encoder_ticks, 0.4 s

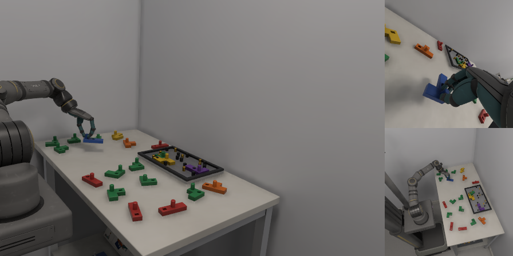R joints -96 74 -79 65 30 79 81, 406 378 77, 5 -5 -100, 73 -68 8, 7, tips 13 29 104, 20 48 105, 5 48 105. Torso joints 524. Base. Camera -62 -772 435, 65 72 -25, 75 -66 7
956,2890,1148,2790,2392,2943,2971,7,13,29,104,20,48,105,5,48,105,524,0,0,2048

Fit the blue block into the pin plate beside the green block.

1010,2803,1146,2968,2393,2710,2724,0,13,34,103,20,47,105,5,46,104,524,0,0,2048
